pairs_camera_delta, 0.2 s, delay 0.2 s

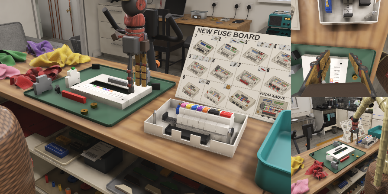R -33 -47 1013, 1 91 41, -46 37 -81, 60. Base. Camera 480, 0 -91 -42

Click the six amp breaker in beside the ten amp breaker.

position x=-94 y=-37 z=+69 rotation rx=-0.2 ry=-1.2 rz=+0.0 grip=+1 | base forward=+0 left=+0 turn_left=+0.0
